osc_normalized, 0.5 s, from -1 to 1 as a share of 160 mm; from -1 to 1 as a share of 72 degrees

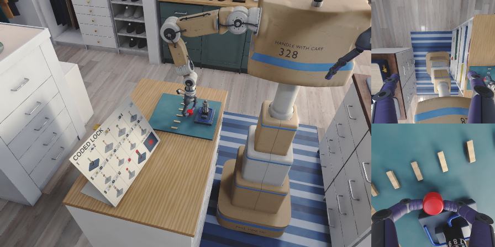R 25 -485 36, 0 0 -100, -92 39 0, 29, tips 0 -23 129, 0 23 130. L 396 82 616, 1 0 -100, 0 -100 0, 126, tips 0 75 146, 0 -74 147. Base. Camera 1119 -258 1062, -69 -16 -70, -22 98 -1

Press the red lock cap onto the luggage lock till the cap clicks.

[-0.033, 0.221, 0.517, 0.000, 0.000, 0.000, 0.77, 0.000, 0.000, 0.000, 0.000, 0.000, 0.000, 0.000, 0.000, 0.000, 0.000, 0.000, 0.000, -1.00, 0.000, 0.000, 0.000, 0.000, 0.000, 0.000, 0.000, 0.000, 0.000]
